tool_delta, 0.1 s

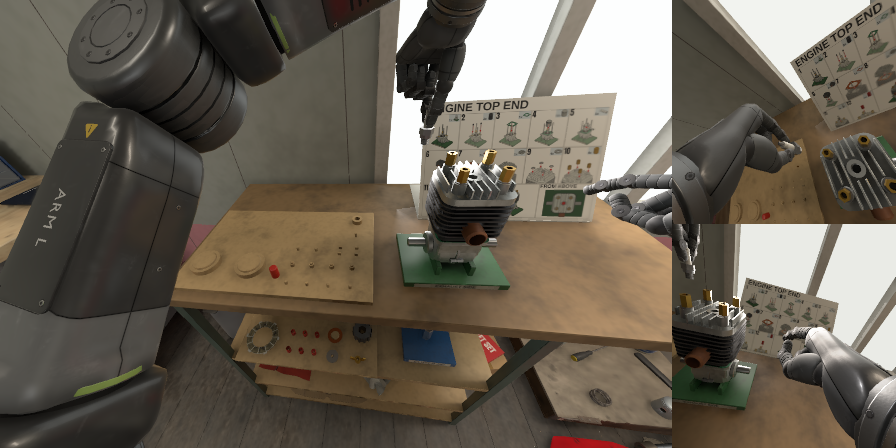R 359 232 232, -32 82 47, 30 -38 87, 0, tips 33 78 94, 29 110 121, 5 40 64, -10 38 59, -22 37 55. L 144 110 396, 0 100 0, 5 0 -100, 1, tips 15 -35 124, 16 -57 125, 7 -45 63, -10 -43 55, -22 -42 51. Base. Head 25 30. Camera 410, -5 64 77, 100 8 0

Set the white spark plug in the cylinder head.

R500500500500500500500t500501500i500500500m500500500r500499500l500500500 L532528480500500487499t502484495i503515494m500500500r500500500l501500501
